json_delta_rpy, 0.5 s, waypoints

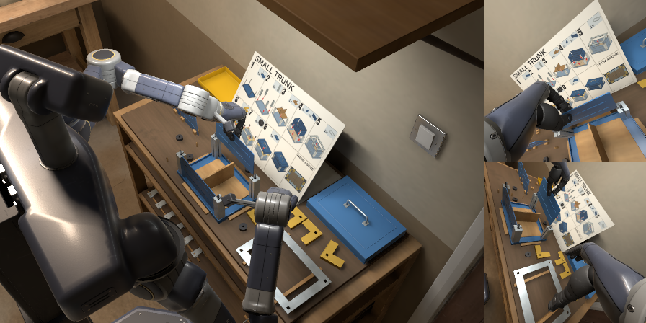R 422 -148 217, 0 0 -100, 77 64 0, 96, tips 15 -12 123, 21 106 124, 4 106 125, -13 107 122, -28 104 102. L 522 152 209, 5 1 -100, -99 -12 -5, 0, tips 14 -37 125, 23 -49 125, 6 -51 125, -10 -43 57, -22 -41 52. Base. Camera -33 -646 1222, 38 53 -76, 81 -59 0

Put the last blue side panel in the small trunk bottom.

{"right": {"position": {"x": 0.0, "y": -0.1, "z": 0.0}, "thumb": {"thumb_x": -0.1, "thumb_y": 0.0, "thumb_z": 0.0}, "ring": {"ring_x": 0.0, "ring_y": -0.1, "ring_z": 0.0}}, "left": {"position": {"x": -0.2, "y": -0.3, "z": -39.0}, "rotation": {"roll": -0.4, "pitch": 0.4, "yaw": 0.0}, "thumb": {"thumb_x": 1.7, "thumb_y": -8.3, "thumb_z": -2.3}, "index": {"index_x": 0.0, "index_y": 0.1, "index_z": -0.3}, "middle": {"middle_x": -0.5, "middle_y": 4.4, "middle_z": -2.4}, "ring": {"ring_x": -0.1, "ring_y": 0.0, "ring_z": -0.1}, "little": {"little_x": 0.3, "little_y": 0.0, "little_z": 0.1}}}
